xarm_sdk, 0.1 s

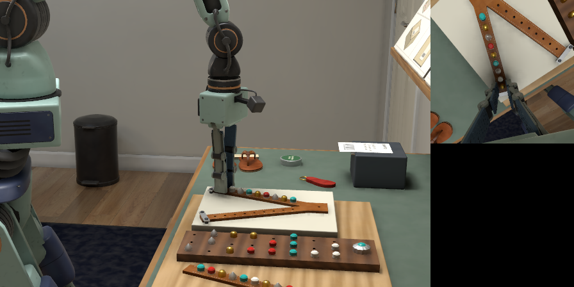R 411 -74 58, 1 0 -100, -64 -76 0, 20. Base. Camera 119 -1340 498, 20 94 -27, 98 -21 0
arm.set_servo_cartesian([411.4, -73.6, 58.0, -179.8, -0.5, -40.1])
arm.set_gripper_position(122)
base.move(0.0, 0.0, 0.0)

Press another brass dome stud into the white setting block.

arm.set_servo_cartesian([411.2, -74.6, 69.0, -179.8, -0.5, -40.1])
arm.set_gripper_position(123)
